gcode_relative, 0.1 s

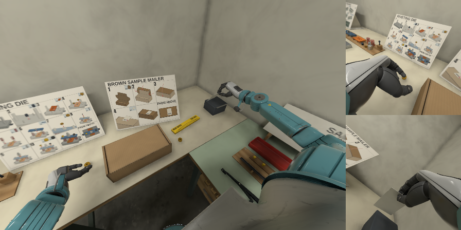R 525 -612 197, 73 -6 -68, 68 -4 73, 0, tips 15 41 123, 21 51 125, 4 53 125. L 490 153 119, 54 -54 -65, -64 -76 11, 16, tips 15 -25 124, 16 -69 125, 7 -43 74. Base. Head -31 42. Camera 140 -43 569, 64 -38 -67, -51 -86 0

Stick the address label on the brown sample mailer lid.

T1 G91 G1 X1.6 Y26.3 Z2.2
T2 G91 G1 X7.0 Y-24.7 Z3.2 A-1.6 B1.7 C-4.1 S17.0
